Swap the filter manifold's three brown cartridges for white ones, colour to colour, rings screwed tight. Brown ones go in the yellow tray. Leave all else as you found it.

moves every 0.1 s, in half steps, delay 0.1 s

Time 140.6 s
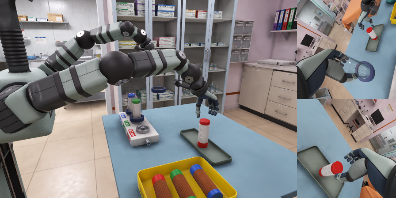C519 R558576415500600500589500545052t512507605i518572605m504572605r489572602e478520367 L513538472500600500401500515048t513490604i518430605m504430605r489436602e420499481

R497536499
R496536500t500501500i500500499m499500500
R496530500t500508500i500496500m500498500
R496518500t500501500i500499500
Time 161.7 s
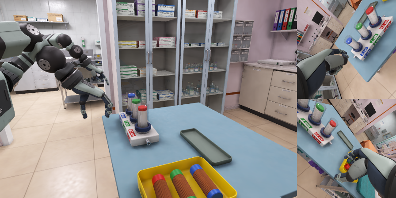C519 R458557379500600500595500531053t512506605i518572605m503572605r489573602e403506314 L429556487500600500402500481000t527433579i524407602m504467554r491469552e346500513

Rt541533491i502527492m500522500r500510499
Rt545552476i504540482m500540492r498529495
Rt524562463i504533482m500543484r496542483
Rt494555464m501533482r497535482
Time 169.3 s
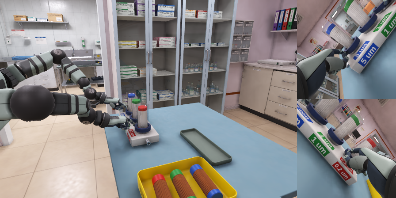C519 R477603435539591516584458535000t528566580i525589603m505533554r492532549e432538355 L461601495542591503410542492000t527435579i523410603m504466554r491468550e369522511

R463476497500498500500i500503499 L465474510502496499500i500498499
R451474435499486498500i498501500 L428472455499486498500i502500500
R479484377500480500500e473480349 L427484393499480498500i503501501
R550500372501478502500e464500355 L495496363502478499500
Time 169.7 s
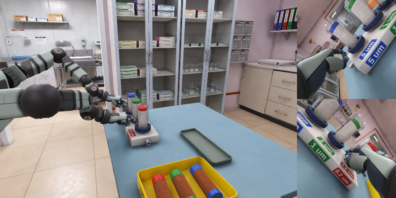C519 R472599428539591517582458539000t528566580i525593602m505533554r492532549e429535340 L454597491542591505410542487000t527435579i523407601m504466554r491468550e367516511

R612508409503478501500 L568506373503478501500
R606516476502482499500 L586518435501482502500i500501500
R555520527499488498500 L555524500500490500500
R486510531499500498500 L494512529499500498500e496514515
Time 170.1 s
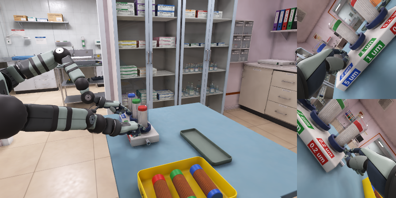C519 R490602414535591524576458549000t528566580i524593602m505533554r492532549e427537334 L465600471540591512413542475000t527435579i524408602m504466554r491468550e383521494

R439498507499510498500 L445500528499508498500
R413494513500514500500i502501499 L430494544500512500500i498501500
R413494541500514500500i503501499 L443494571499514498500i494500500
R441498577500514500500i505501499e523508576 L480500594499514498500
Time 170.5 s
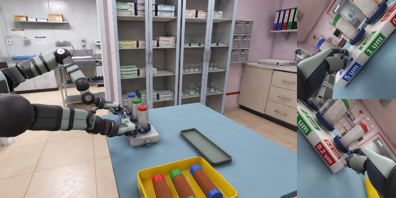C519 R479603416537591520580458543000t528566580i519590603m505533554r492532549e428536335 L457600477541591509411542482000t527435579i529411603m504466554r491468550e373518505

R478502594498514501500e528520600 L520504599499514498500i493496499
R520504584498516501500i505506498 L552506573498514501500
R538502557500514500500i504508497 L561500540498514501500i498494498
R506488526i502506498 L518486525500506500500i501496499
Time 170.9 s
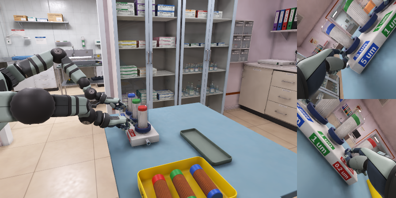C519 R477603435539591516584458535000t528566580i525590602m505533554r492532549e432540354 L461601495542591503410542491000t527435579i522410602m504466554r491468550e370521510

R463476497502496499500 L466472512502496499500i502498500e469484519
R454474436500486500500i498500500 L428474455502486499500e477472507
R479484377500480500500i498498501 L427486393500480500500
R548500373501478502500i498498501e464496360 L497496364502478499500
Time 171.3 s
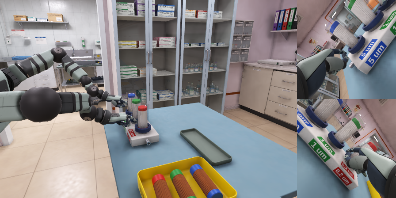C519 R472599428538591517582458539000t528566580i526594601m505533554r492532549e429536339 L454598491542591505410542487000t527435579i524407602m504466554r491468550e367516510

R610510410502478499500 L568506373502480499500
R606518476500482500500 L585520433500482500500
R555518527499488498500 L555524500
R486508531499500498500 L494512529500500500500
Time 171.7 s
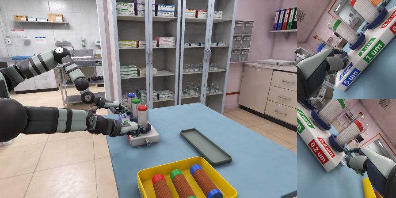C519 R490603414535591523576458550000t528566580i525592602m505533554r492532549e427538333 L465600471540591512413542475000t527435579i524407602m504466554r491468550e383521494

R439498507499510498500 L445498528499508498500
R413496513500514500500 L429492542501512497500i498501500
R413496541500514500500 L443494571499514498500i494500500e439484567
R441498577500514500500i506501500e523510576 L481500595498514501500e447498561
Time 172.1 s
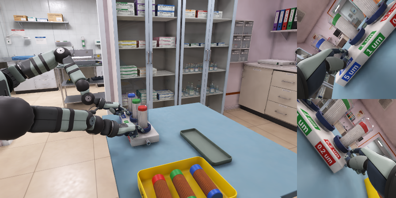C519 R479603416537591520580458543000t528566580i519590603m505533554r492532549e428538335 L457601477541591509411542482000t527435579i529412603m504466554r491468550e374517503

R478502594498516501500e523520600 L519504600498514501500i493495499
R520504584500516500500i504504499 L552506573500514500500i496495499
R538502557500514500500i503508497 L561502540500514500500i498494498
R504488527500506500500i500503499 L520486524500506500500i501497499
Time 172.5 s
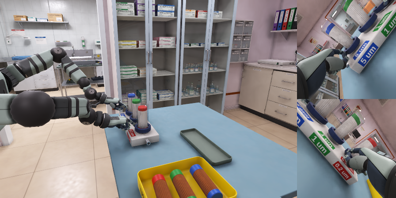C519 R477604434539591516584458535000t528566580i526590603m505533554r492532549e432541354 L461602495542591504410542491000t527435579i522410603m504466554r491468550e371520509

R462474498500496500500i500504498 L472472520501498497500i502498499
R449472435502488499500i498501500 L463476515501496497500
R461482381500484500500i498500500e469480355
R480494403500488500500e473492387
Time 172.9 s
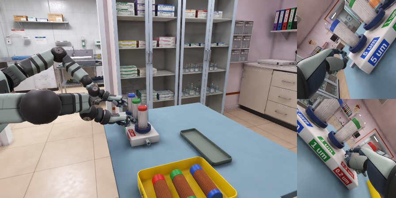C519 R471600428539591517582458538000t528566580i526594602m505533554r492532549e429538339 L459598499543590503410543492000t527435579i524408602m504466554r491468550e367517511

R496500460500494500500i499499500
hold
R497498504
hold
